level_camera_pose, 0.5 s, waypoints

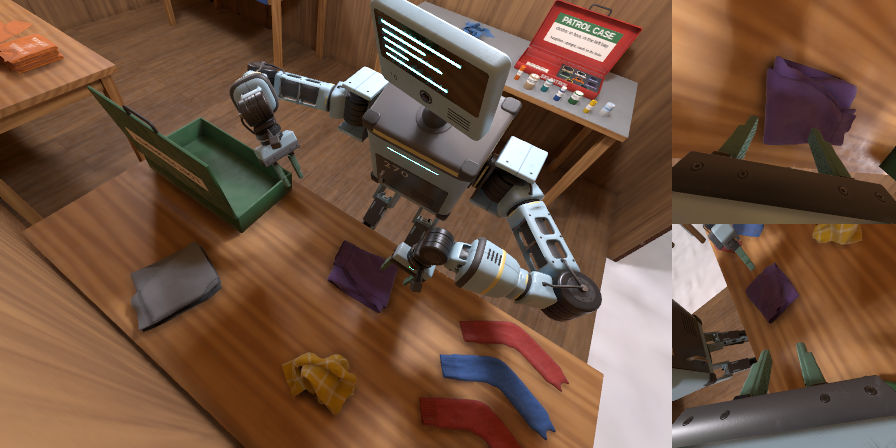R -48 676 637, 47 82 -33, -76 19 -62, 35. L 272 831 429, -22 97 12, -86 -25 44, 70. Base. Camera 941, 9 81 58, 99 -11 0
R488669409547582467424519438035 L568708357478597512414475544070 B500500500

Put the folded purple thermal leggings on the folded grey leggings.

R488669409547582467423519439035 L566718356483598510413480545070
